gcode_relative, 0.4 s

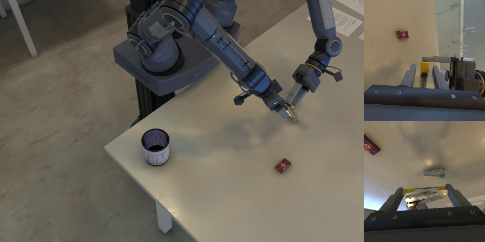R 494 -9 907, 24 52 -82, -91 42 0, 94. L 530 12 925, 7 -85 -52, -24 -52 82, 36. Base. Camera 864 -846 1923, -43 43 -79, 71 70 0

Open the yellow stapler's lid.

T1 G91 G1 X0.0 Y0.0 Z0.0 A0.0 B0.0 C0.0 S84.5
T2 G91 G1 X0.0 Y0.0 Z0.0 A0.0 B0.0 C0.0 S1.1
